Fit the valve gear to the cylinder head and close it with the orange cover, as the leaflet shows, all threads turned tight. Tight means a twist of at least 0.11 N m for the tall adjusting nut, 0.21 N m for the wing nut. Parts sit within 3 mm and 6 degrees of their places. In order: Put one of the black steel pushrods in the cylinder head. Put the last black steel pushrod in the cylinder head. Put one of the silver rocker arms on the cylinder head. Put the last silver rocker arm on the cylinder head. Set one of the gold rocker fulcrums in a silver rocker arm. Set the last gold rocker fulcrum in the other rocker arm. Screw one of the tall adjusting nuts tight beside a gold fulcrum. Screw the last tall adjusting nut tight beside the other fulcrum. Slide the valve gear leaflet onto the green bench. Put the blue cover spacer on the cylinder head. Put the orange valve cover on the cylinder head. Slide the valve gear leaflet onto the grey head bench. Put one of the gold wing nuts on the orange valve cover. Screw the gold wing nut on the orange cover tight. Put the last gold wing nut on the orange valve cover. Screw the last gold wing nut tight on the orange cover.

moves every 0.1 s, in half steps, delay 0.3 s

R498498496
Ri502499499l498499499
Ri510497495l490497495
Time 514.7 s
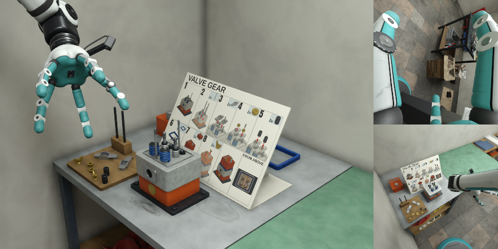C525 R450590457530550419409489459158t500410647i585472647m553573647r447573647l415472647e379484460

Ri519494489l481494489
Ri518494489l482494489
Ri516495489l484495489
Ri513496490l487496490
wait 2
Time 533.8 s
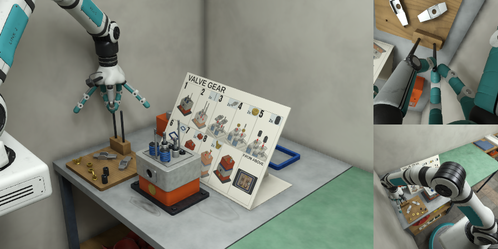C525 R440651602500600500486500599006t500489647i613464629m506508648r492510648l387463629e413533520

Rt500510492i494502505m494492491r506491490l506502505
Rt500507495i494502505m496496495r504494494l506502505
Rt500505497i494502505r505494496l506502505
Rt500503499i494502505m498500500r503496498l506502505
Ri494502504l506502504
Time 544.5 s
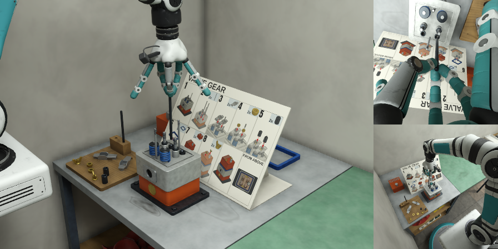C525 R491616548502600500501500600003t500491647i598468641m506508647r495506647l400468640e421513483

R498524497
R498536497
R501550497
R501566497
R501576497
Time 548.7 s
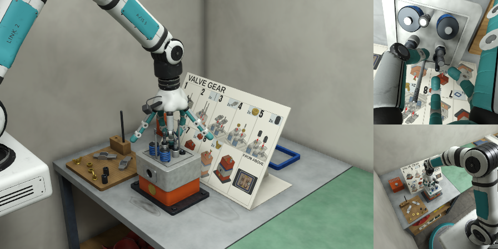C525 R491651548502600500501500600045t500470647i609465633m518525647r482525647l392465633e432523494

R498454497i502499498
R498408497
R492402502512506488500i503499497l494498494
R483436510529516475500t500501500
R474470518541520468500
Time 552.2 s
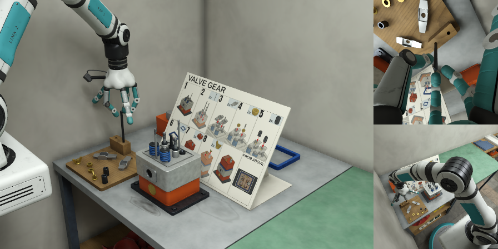C525 R449651594500600500579500562023t500481647i611464631m511515647r488517647l389464631e417530515

Rt500505500m497496500r503496500
Rt500505500m497496500r503496500
Rt500505500m496495501r504495499
Rt500500499m500499499r504495499
Rt500502498m498497497r502498498
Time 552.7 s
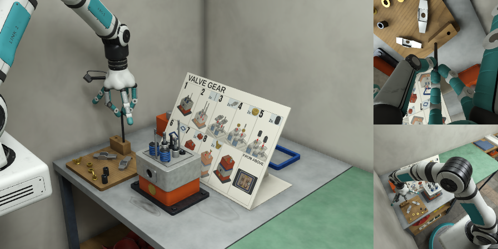C525 R449651594500600500579500562008t500488647i611464631m506509647r492511647l389464631e417531516

Rt500507496i500500499m496495495r504496496l500500499
Rt500511494i497501503m494493495r505494495l503501503
R499490498t500512494i494502505m494493495r505493495l506502505
R499472498t500510494i494502505l506502505
R501442497i494502505l506502505
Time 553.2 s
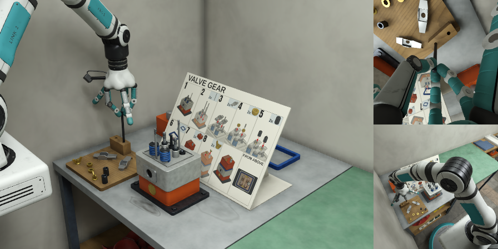C525 R449651594500600500579500562003t500490647i610464632m505507647r494508647l390464632e417531516

R500404496500502500500i494502504l506502504
R501378495500504500500l504501503
R507368491500506500500
R513370483500510500500t500509495r506492494
R523376472500514500500
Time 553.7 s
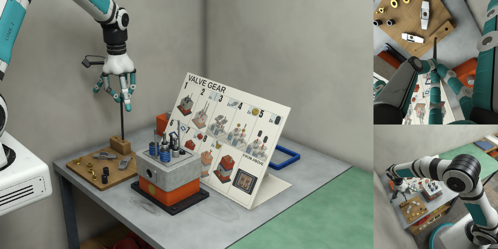C525 R449635594500600500579500561002t500492646i601467639m505506647r493508647l399467639e415526511

R537388457498520501500
R555410436498526501500
R571436420500530500500
R581462409500530500500
R584482403500530500500
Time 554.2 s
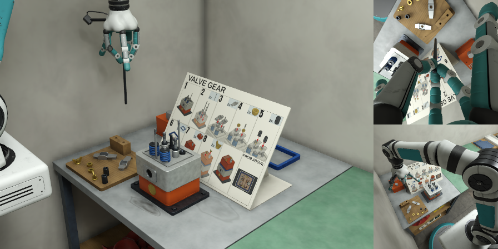C525 R455602586500600500587500549002t500491646i595469643m505506646r493508647l400467640e412517498

R586494402500532500500
R586500402500532500500
R586502402497532499500
R583504406497534499500
R579512410499540498500
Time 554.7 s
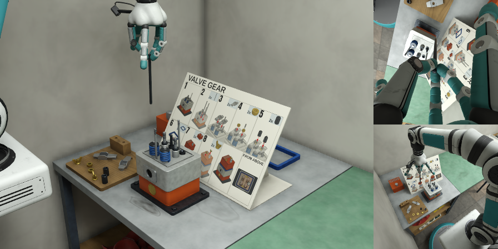C525 R478595561500600501598500521002t500491646i595469643m505506646r493508647l400467640e415512485

R563514427499536498500
R532506460500520500500
hold
hold
hold
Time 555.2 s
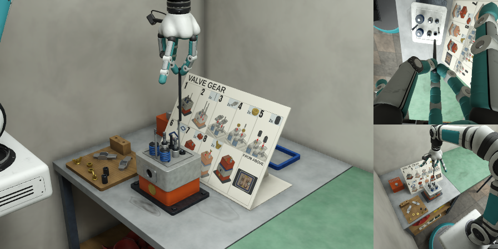C525 R497598540500600500600500491002t500491646i595469643m505506646r493508647l400467640e420512478

hold
R500526500496500498500
R498556501
R498572501497500499500
R499574498
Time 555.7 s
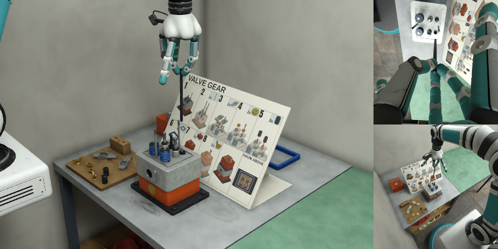C525 R498598539500600500599500488002t500491646i595469643m505506646r493508647l400467640e420512478

R498562497
R500546496
R500530496
R498522497
R498520497
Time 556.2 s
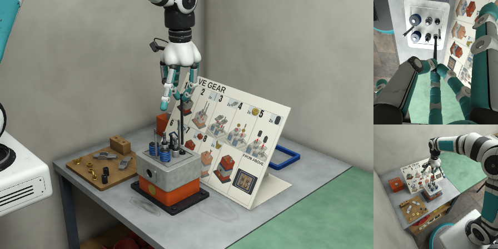C525 R498617539500600498599499488002t500491646i595469643m505506646r493508647l400467640e424514482

R501524497m494495496
R501536497
R499550498
R499566498
R501576497
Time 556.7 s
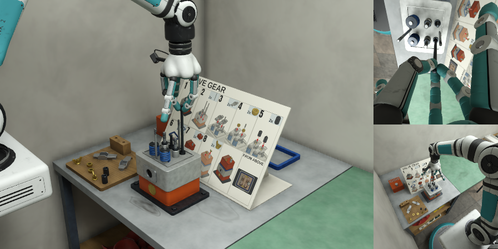C525 R498625539501600498599499488002t500491646i595469643m505506646r493508647l400467640e426516484

R500576496
R498566497
R498548497
R499530498
R501516497
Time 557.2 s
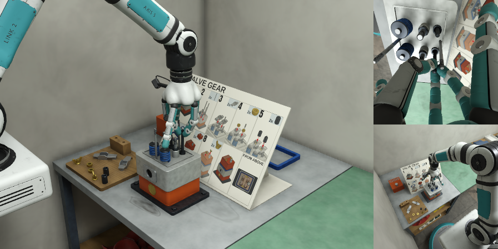C525 R498644539500600498599499488002t500491646i595469643m504507647r493508647l400467640e433521489

R501506497
hold
hold
Rt500505497i503499498m497497498r503496497
Rt500501500i501500500m500500501r501500500
Rt500499500m500501500r500501500
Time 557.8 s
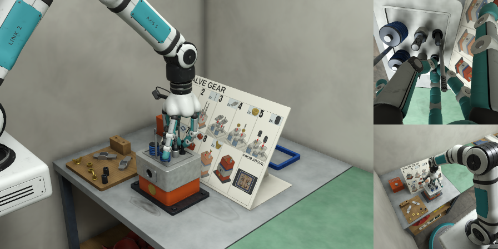C525 R498651539501600498599499488002t500491646i595469643m504506646r493508647l400467640e436524492

Rm500501500r500501500
Rt500499499m500501499r499501499
Rt500499499m501502499l499500499
Rt500495500i504498497m504506500r497504500l497499498
Rt500490500i510496493m506508500r496507500l495498496
Rt500488500i512496491m507510500r494509500l489496491
Rt500489500i512496491m508510500r494510500l491497493
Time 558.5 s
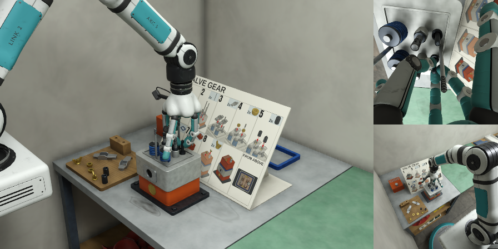C525 R498651539501600498599499488007t500489646i595469643m505508646r492510646l401468640e436524492

Rt500489500i508498493m508510500r493510500
Rt500489501i507498494m508510501r493510501
Rt500489500m507510500r493510500l495499496
Rt500488500m506508500r494508500
R497500499t500489500r497505500l497499497
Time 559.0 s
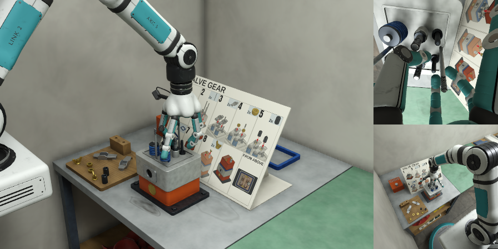C525 R498651539501600498599499488037t500473646i609465633m515521646r484522646l392464633e436524492

Rt500491500l498499498
hold
hold
Rt500498501
Rt500499501
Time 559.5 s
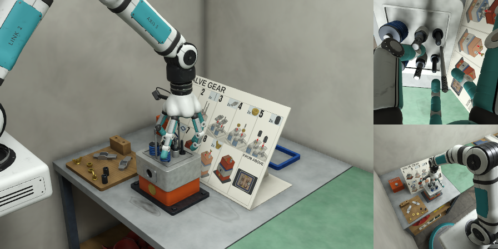C525 R498651539500600498599499489061t500460646i613464630m522530646r478531646l389464631e436524491

R499494498t500500501
R499486498t500501500
R500456500t500502500
R500410500t500503500
R491392501507492491500
R480408505516478476500t500502500
R468436512527468463500
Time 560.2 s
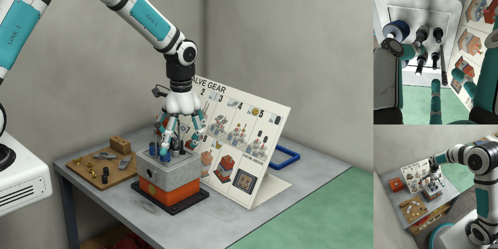C525 R498647539501600498599499489062t500459647i613464630m522530646r478531646l387463629e435522490

R456466520533466454500
R445484529534462452500
R427490542528456457500
R413490553516452469500
R403492560502448480500
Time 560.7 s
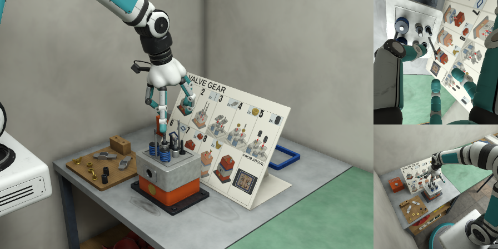C525 R493626543525595519596474507060t500462647i613464630m522530646r478531646l387463629e414509476

R400494567493448488500
R399496568492448491500
R399502568492450491500
R399508568492450486500
R400520567486450488500
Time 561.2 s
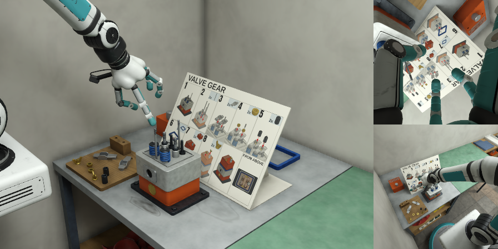C525 R472624557535583543576448539060t500462647i613464630m522530646r478531646l387463629e402506469

R409534562469454491500
R423552554454458493500
R442570544445466498500
R457584533442472500500
R471598522451478499500
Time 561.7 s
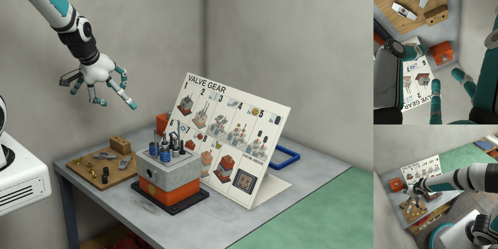C525 R442629577522588543539452578060t500462647i613464630m522530646r478531646l387463629e401508478

R480612514463482501500
R490620506478486502500
R496612500488490500500
R498568497
hold
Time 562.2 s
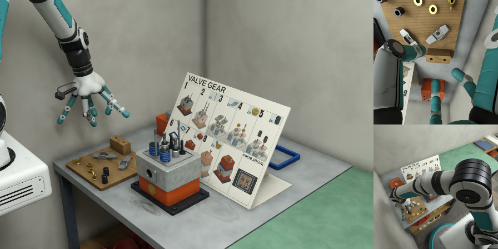C525 R430654585517598502515495599060t500462647i613464630m522530646r478531646l387463629e404523510

hold
R501496497
R501502497t500502500m499499500r501499500
R503520498500498500500t500505500m497497500r502496500
R505538497t500505500
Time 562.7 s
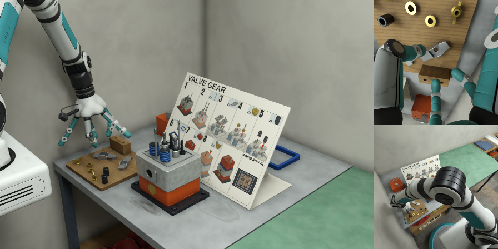C525 R429670585517598498511500599060t500462647i613464630m522530646r478531646l387463629e406532520

R507546496t500505500m498497500r502496500
R507542496t500505500m498496500r503496500
R505532497502498499500t500505500m498497500r503496500
R503524498t500505500m498497500r503496500
R502514496t500505500m497497500r503496500
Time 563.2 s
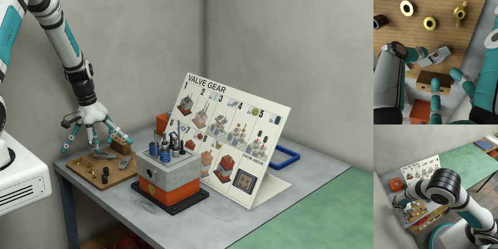C525 R430678585517598498510500599052t500467647i613464630m520528646r480527646l387463629e407536524

R502508496t500505500m497497500r503496500
Rt500505500m497497500r503496500
Rt500505500m498496500r503496500
Rt500505500m498496500r503496500
Rt500505500m498496500r503496500
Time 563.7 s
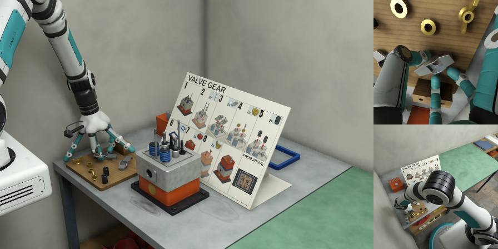C525 R432684585518598498509500600038t500475647i613464630m517523646r484522647l387463629e408540527

Rm497496500r503496500
Rt500500499m497496500r500500499
Rt500504498m499498499r502496498
Rt500509495i498501502m497495497r504493496l503501502
Rt500514493i494502505m495493495r506490495l506502505
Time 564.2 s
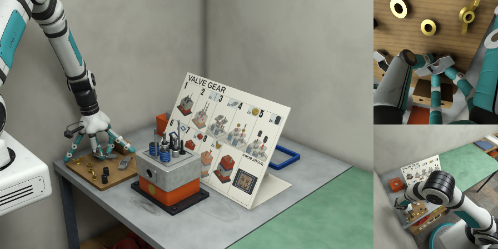C525 R432684585518598499509500600028t500480648i613464630m514519647r487518648l387463629e408540527

Ri493502506m495492495l508503507
Ri493502505l506502505
Ri494502505m497492496l504501503
Ri494502505m498493497r504490495
R502494499
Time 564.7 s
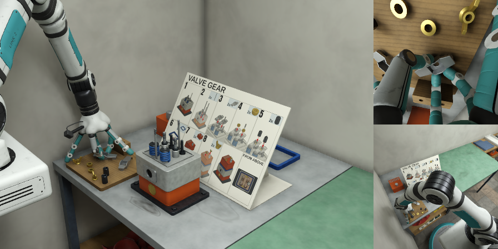C525 R432684585517598498509500600025t500481646i609465632m512518646r489517646l395466636e408540527

R502474499i494502505l500501500
R501446497502502499500i494502505
R500408496503506501500i495502504m498492497l499500499
R501378495507512500500
R507366491514516501500i498500501r503489495
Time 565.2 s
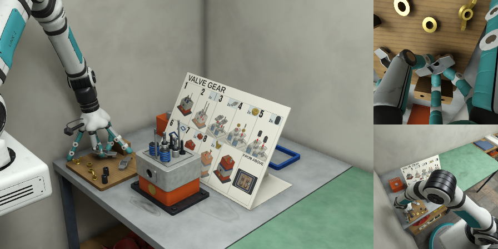C525 R432681585517598498510500600025t500481646i603467638m512518645r489517646l402468641e408539526

R511368487524520502500
R518378480536526502500
R526390473546532503500
R537404464554538505500
R547418453562546507500m499492497r502489495
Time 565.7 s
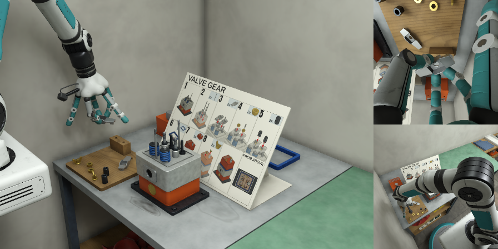C525 R433648584517598512524485596024t500481646i597468642m512518646r489517646l404469643e405520506

R564436440556558511500
R582452427538568521500
R595470422526572528500
R600486419519576528500
R602498418516578527500
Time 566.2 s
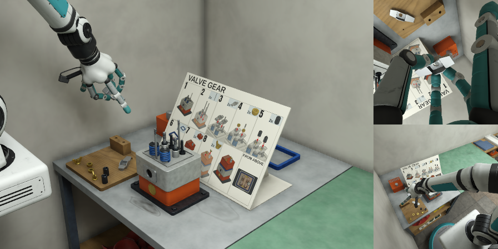C525 R447625572525584549563448557024t500481646i595469643m512518646r488517646l404469643e400507473

R602502418514578527500
R597506421507576531500m500491496r502489495
R589508428497572534500
R576508445483564541500
R558506460469552549500
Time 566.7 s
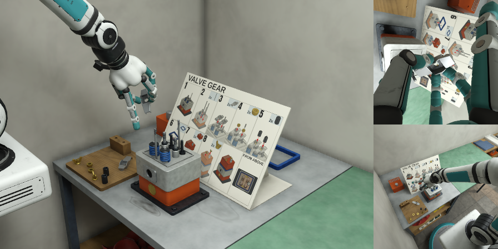C525 R475623551536584541593466488024t500481646i595469643m512518646r488517646l404469643e400506465

R545510470461546551500
R541514475458546554500
R533534480461542547500m501492497r501488495
R519570489472532531500
R508576493483520515500
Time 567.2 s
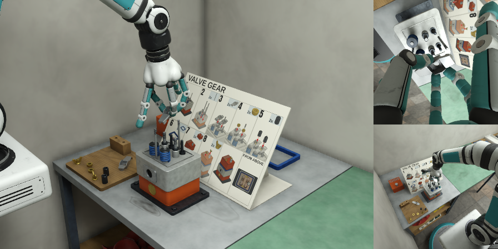C525 R490625538514599510584493446024t500481647i595469643m512517645r488517646l404469643e415510476

R500540493494510506500
hold
hold
hold
hold
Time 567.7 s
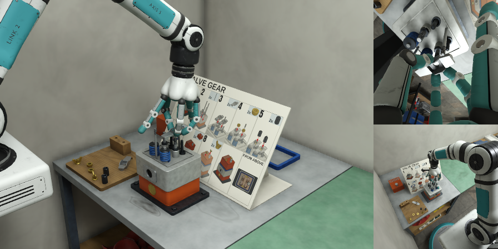C525 R494639535487598487567499426024t500481647i595469643m512517645r488517646l404469643e435522490

hold
R500498500r500488495
hold
hold
hold
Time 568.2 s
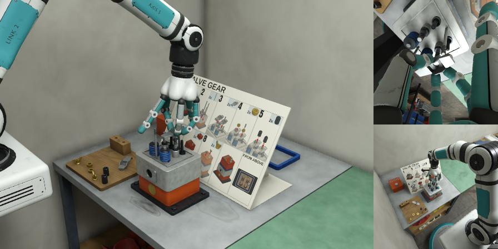C525 R494639535487598487567499426024t500481647i595469643m512517645r488517646l404469643e434522490

R499502498501498502500
R499504498502498503500t500513493m502492498r500489496
R501506497
R500506496
R498506497
R499506498
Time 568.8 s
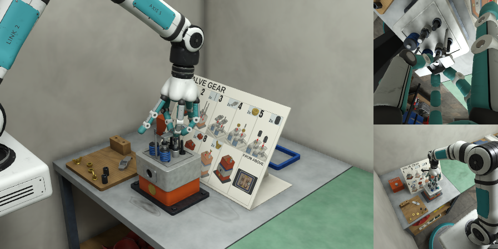C525 R494640535486598488568501427024t500481647i595469643m512517645r488516646l404469643e435522490

R499512498
R499516498
R499516498
R499514498
R501510497
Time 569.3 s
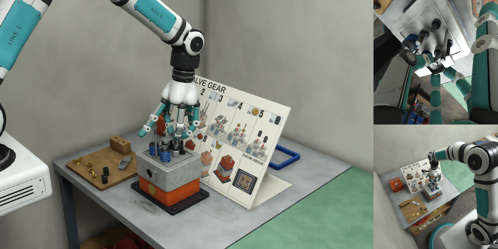C525 R494643535486598488568501427025t500481647i595469643m513517646r488516646l404469643e436523491

R501506497
R499502498
hold
hold
hold
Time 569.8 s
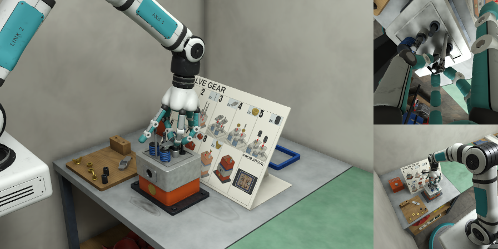C525 R494647535486598488568501427025t500481647i595469643m513517646r488516646l404469643e438525492

hold
R499496498
hold
Rm503492498r499488496
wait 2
Rt500507497i502499499m501496499r500494498l498499499
Rt500501500i501500500m499500500r500500499l499500500
Rt500499500m500501500r500501500
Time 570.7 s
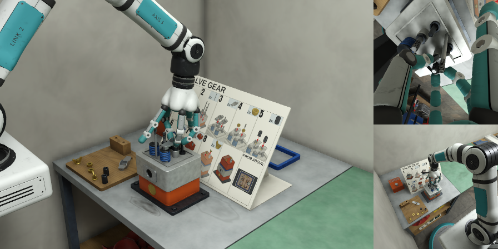C525 R494647535486598488568501427025t500481647i595469643m513517646r488516647l404469643e438525492

Ri499500500r499501500
Rt500499499m501501499
R498498497i502499499m502501500r499501500l498499499
Rt500496500i506498496m503502500r498502500l496498497
Rt500497500m502502500
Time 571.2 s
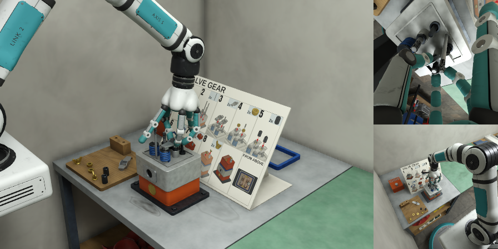C525 R494647535486598488568501427028t500479647i595469643m513519646r487518647l405470643e438525492

Rl497499498
Ri510497494l492498495
Ri513496490m499500501l489497492
Ri511497492m499499501l493498494
R501494497i512496490l496498496
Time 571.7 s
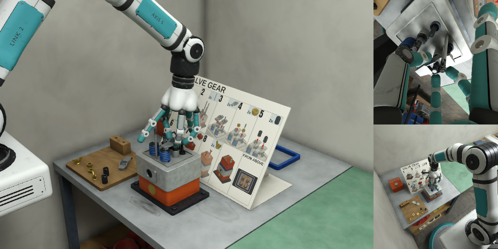C525 R494646535486598488568501427034t500475647i594469644m515521646r486520647l402468641e437525492

R501486497i511497491l495498495
R499472498l493498494
R499454498i507498494l494498495
R499440498i503499497
R500436496
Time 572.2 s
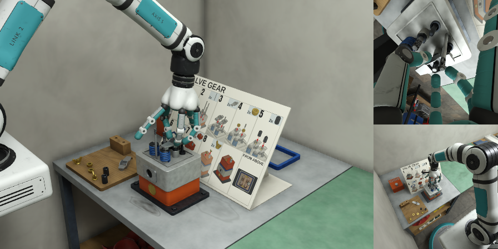C525 R494645535486598488568501427034t500475647i607465635m515520647r485520647l393465634e437524491

R500452496
R499478498i502499498
hold
hold
Ri501500499
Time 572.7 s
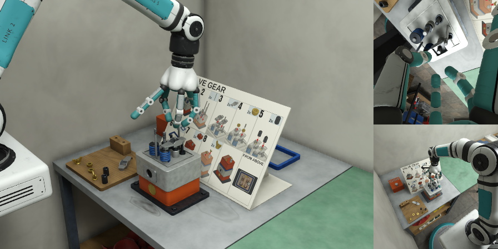C525 R494631535486598488568501427034t500475647i611464631m514520647r485520647l387463629e432520488

hold
hold
R500498496
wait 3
R494498501516472488500t500497500m502502500r498502500
R488498503528444474500t500493500m504505500r496505500
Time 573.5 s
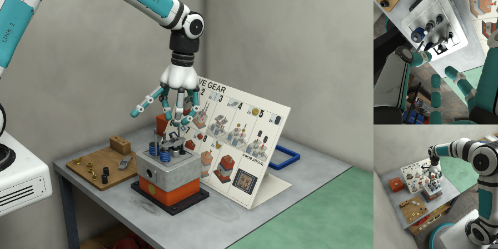C525 R494631535486598488568501427034t500475647i613463629m514520647r485520647l387463629e432520488

R479496503531438463500t500490500m506508500r494508500
R477498509530440456500t500489500m507509500r494509500
R475500513528442453500m505507500
R474500515524440451500r497504500
R471498518514436454500
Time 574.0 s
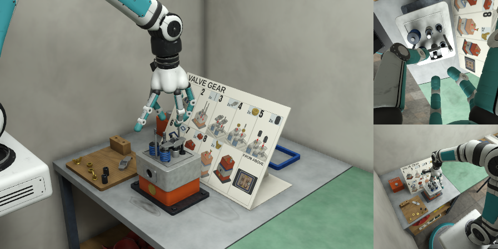C525 R491631537509599506590495458047t500468647i613463629m518525647r481525647l387463629e422513481

R467496522501434460500
R464496526491432466500
R464498529484428470500
R463498532481428472500
R461496533477428474500
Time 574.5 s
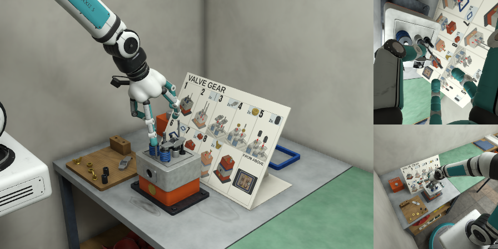C525 R484631543536587533590458513060t500462647i613463629m522531647r478531647l387463629e408507471

R459496532476428475500
R459498532477428474500
R459500532479428473500
R460500531478428471500
R461502533477428474500
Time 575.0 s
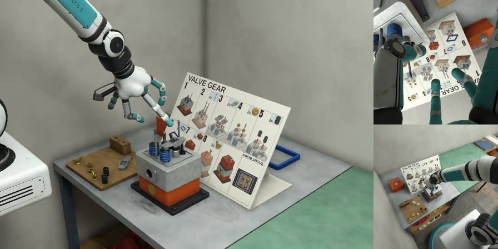C525 R473630553533586539546449573060t500462647i613463629m522531647r478531647l387463629e405507471

R461506533477428474500
R462512530479428473500
R464516529480428475500
R467522527472430484500
R473530525459434494500
